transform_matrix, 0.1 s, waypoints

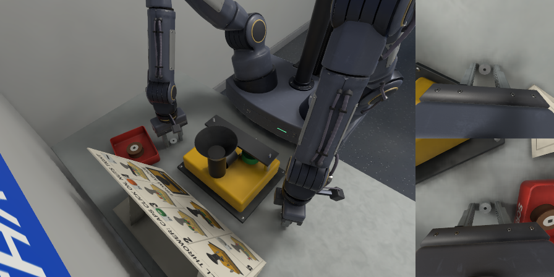R 423 -221 17, 0 0 -100, 97 -26 0, 44. L 388 223 18, 0 0 -100, 86 51 0, 38. Base. Camera 710 280 676, -44 -48 -76, -70 71 -5
right matrix: 0.256 0.967 0.002 0.423 0.967 -0.256 -0.003 -0.221 -0.002 0.002 -1.000 0.017; gripper: 0.044
left matrix: -0.506 0.863 0.001 0.388 0.863 0.506 0.002 0.223 0.001 0.002 -1.000 0.018; gripper: 0.038
base: 0.000 0.000 0.000

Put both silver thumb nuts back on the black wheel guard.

right matrix: 0.261 0.965 -0.004 0.423 0.965 -0.261 -0.003 -0.222 -0.004 -0.003 -1.000 0.015; gripper: 0.004
left matrix: -0.493 0.870 0.004 0.388 0.870 0.493 0.000 0.222 -0.002 0.004 -1.000 0.014; gripper: 0.000
base: 0.001 0.001 0.001
